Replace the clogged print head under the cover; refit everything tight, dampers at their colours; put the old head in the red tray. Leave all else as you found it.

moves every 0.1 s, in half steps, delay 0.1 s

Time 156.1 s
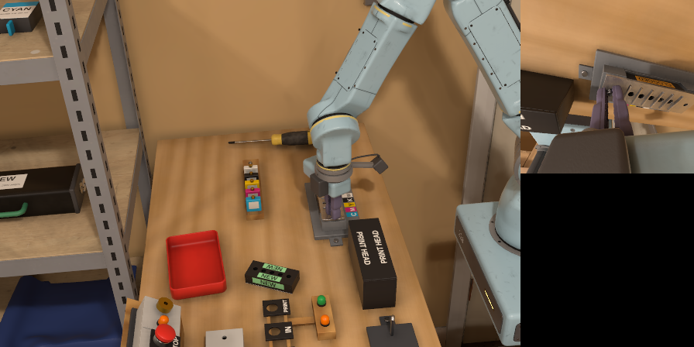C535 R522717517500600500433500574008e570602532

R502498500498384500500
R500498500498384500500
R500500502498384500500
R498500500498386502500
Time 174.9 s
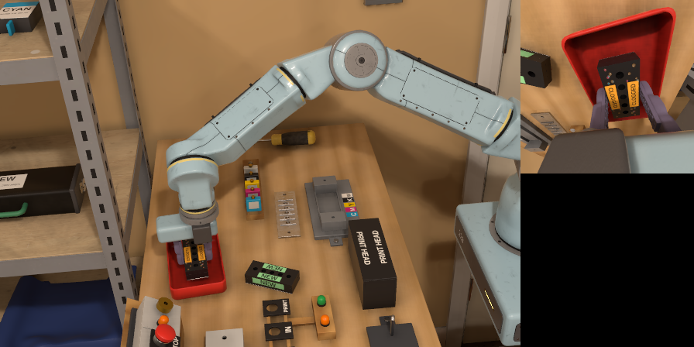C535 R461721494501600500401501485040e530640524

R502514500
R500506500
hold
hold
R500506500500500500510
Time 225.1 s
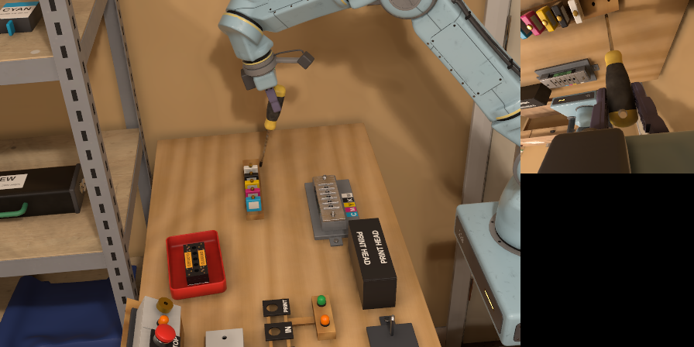C535 R493685568517598501494500600032e558612541

R460496499498500526500
R466498498498500524500
R474498500499500520490
R484498499499500512500
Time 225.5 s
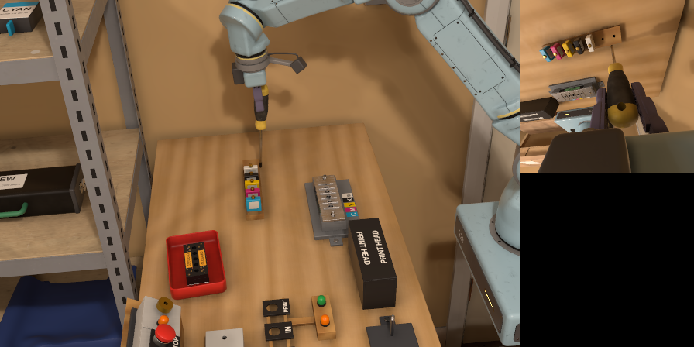C535 R487684568503600500494500600032e559611542

R494494498
R508470499
R522448499500492504500
R528454498500456502500
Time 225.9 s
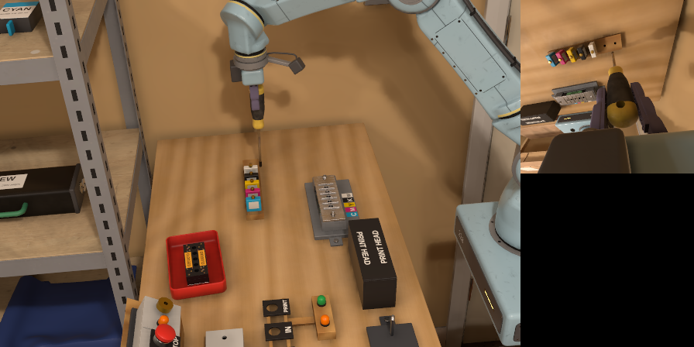C535 R488678568499600500492500600031e562608541

R524476498500416500500
R520488499502398498500
R522488497502396498500
R524490495500396498500
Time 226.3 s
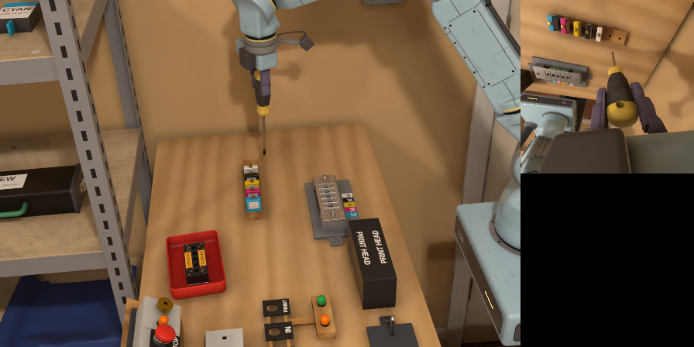C535 R492674568499600500436499577031e568605543

R524490497500396498500
R522490497500394500500
R522492497498394500500
R522492497498396498500
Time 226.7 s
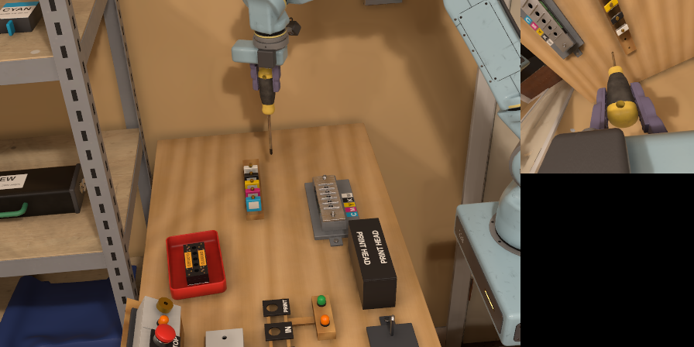C535 R498672566500600500400500499031e574603546

R522494497500400500500
R518496497500416500500
R514496499500436500500e515498513
R506496498500466500500e509500511
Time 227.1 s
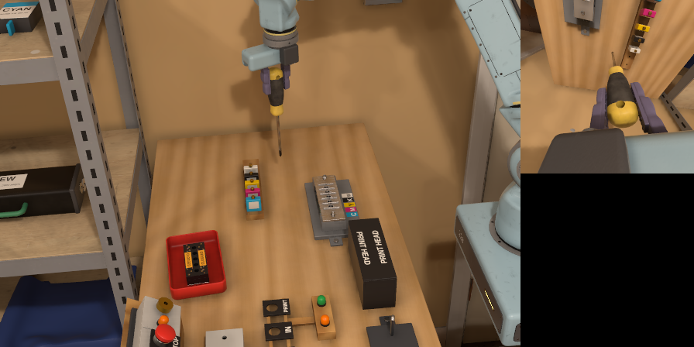C535 R501671566500600500417500444031e579601548

R502498500500490500500
hold
hold
hold
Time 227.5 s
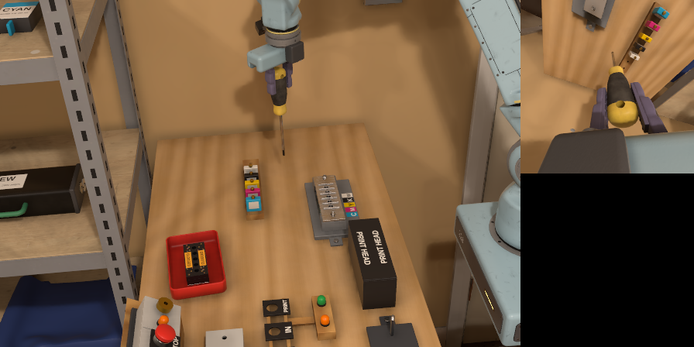C535 R502671566500600500423500436031e579601549

R500500498
hold
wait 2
R519496489
R539494476
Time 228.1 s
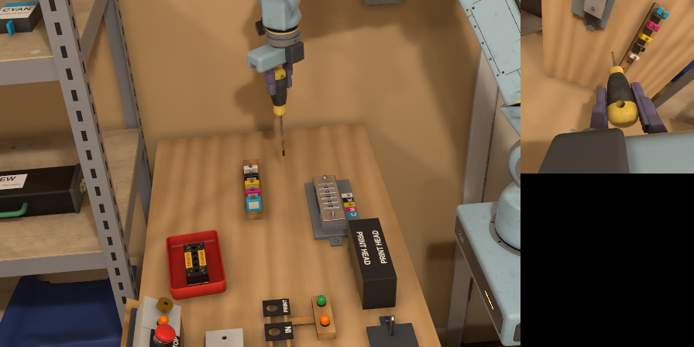C535 R502671565500600500423500437031e581601548

R554492463500498500500
R560492458
R560492458
R554492465
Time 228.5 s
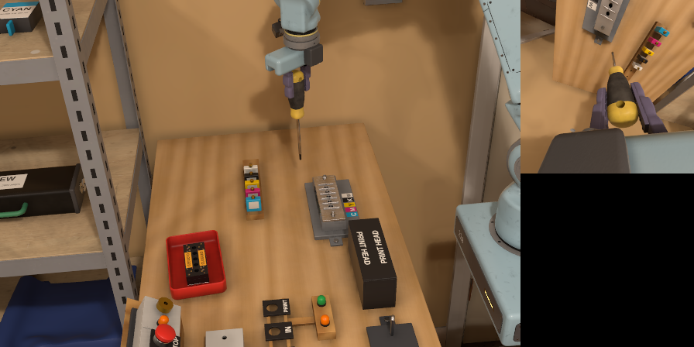C535 R514670557500600500423500436031e591594540

R538494474
R527496482
R511498491
hold
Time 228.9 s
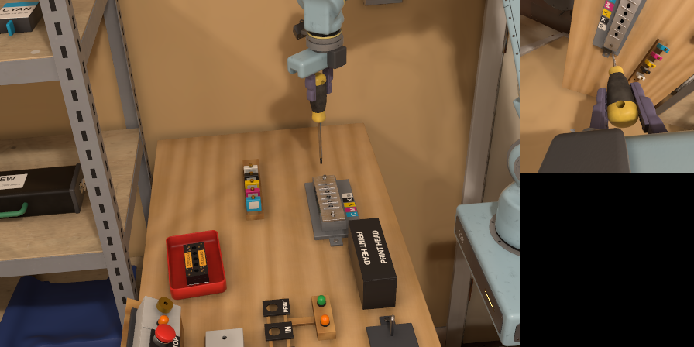C535 R522669552500600500423500436031e597592535

R500500500
hold
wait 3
R502516496
R504532494
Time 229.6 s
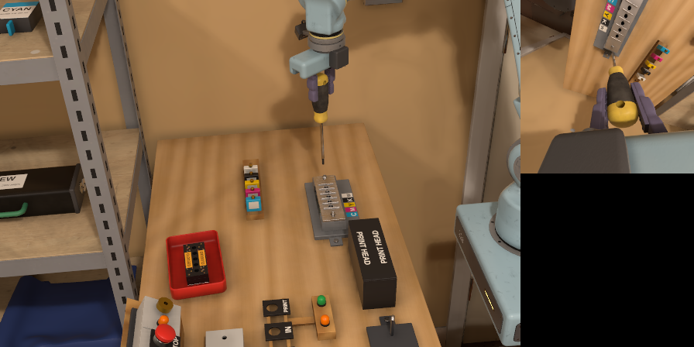C535 R522669552500600500423500436031e597592535

R502532494
R500520498
R500516500
R502518500500508500500
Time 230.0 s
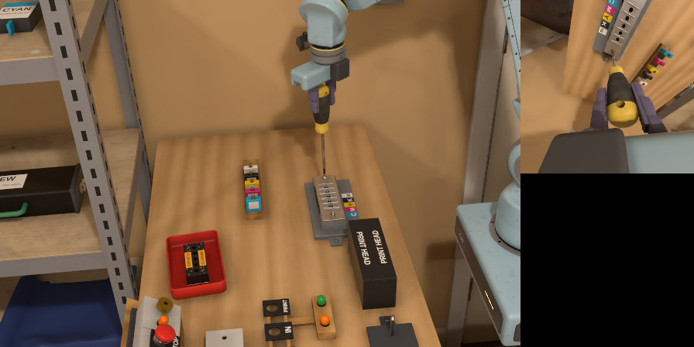C535 R522675551500600500423500436031e595592536

R504512496500542500500
R505512490500578500500
R505512488500596500500
R503512488500600500500
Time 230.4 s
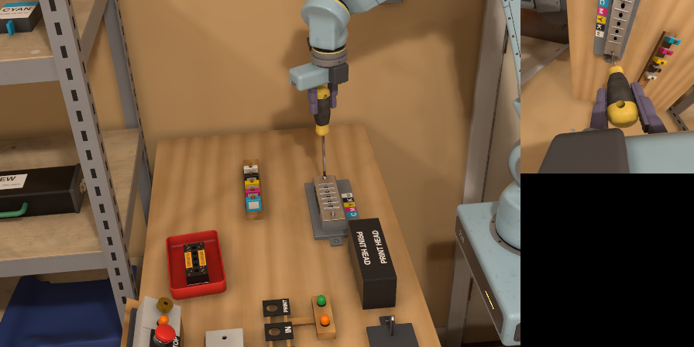C535 R523676550500600501405500470031e596592533

R499512488498600500500
R497512488500598500500
R495512486500600500500
R493512488500600500500
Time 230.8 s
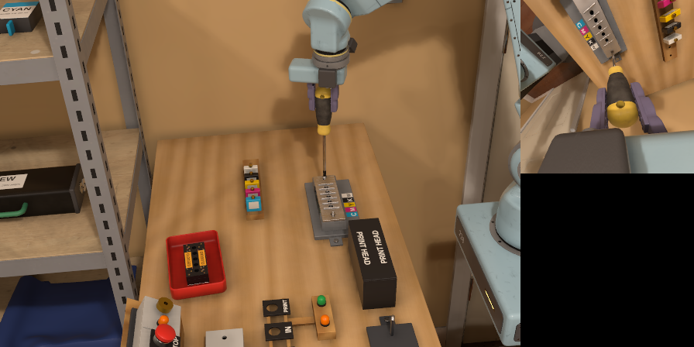C535 R523676547500600501409500542031e595592531

R491512491498602500500
R490510493498602500500
R490510493500600500500
R488510495500598500500
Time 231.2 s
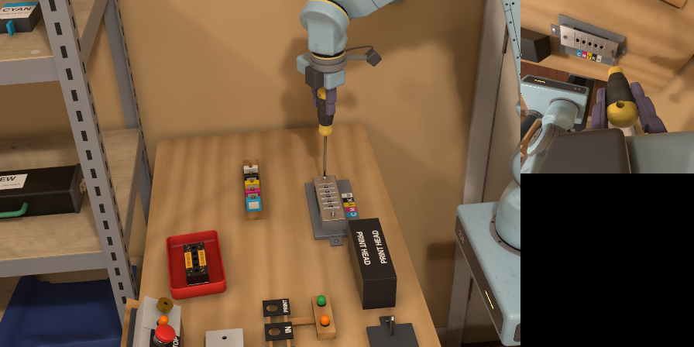C535 R521676545500600500472500596031e594592529

R488510499500598500500
R486510503498602500500
R486510505500602500500
R486508505500604500500
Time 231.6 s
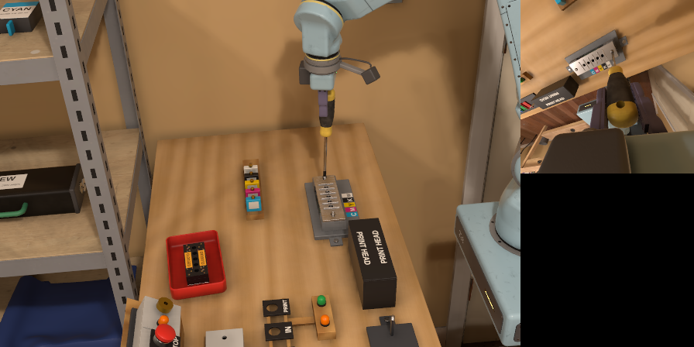C535 R519676545500600500535500594031e591593528

R489508509500606500500e486504505
R491508511500606500500
R493508512500604500500
R495508514500608500500
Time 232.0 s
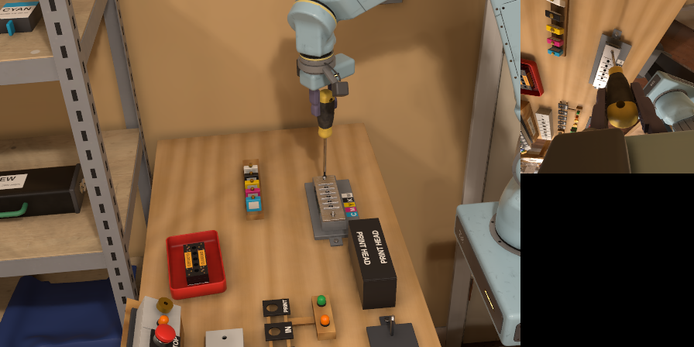C535 R516676547500600500591500541031e588593528

R499508514500610500500
R501508514500610500500
R503508514500610500500
R507508514500610500500
